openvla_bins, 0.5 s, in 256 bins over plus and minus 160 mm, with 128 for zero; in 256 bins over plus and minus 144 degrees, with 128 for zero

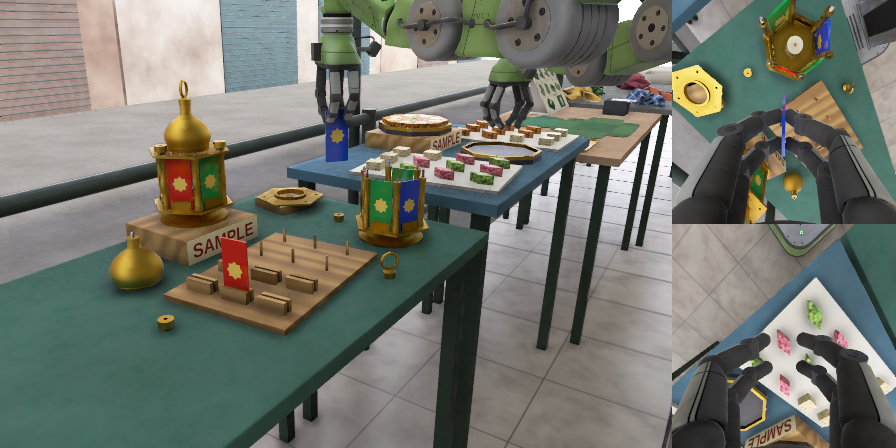R 409 -246 1341, 0 94 34, -95 10 -29, 28, tips 19 -22 146, 18 22 146, -18 22 146, -18 -22 146. L 2 -207 1067, 0 94 33, 39 31 -87, 0, tips 19 6 146, 18 -7 146, -18 -7 146, -18 7 146. Base. Camera 422, 0 -94 -34

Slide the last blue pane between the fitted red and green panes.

128 128 128 128 128 128 58 128 128 128 128 128 128 128 128 128 128 128 128 181 112 178 128 121 126 0 128 128 128 128 128 128 128 128 128 128 128 128 128 128 128
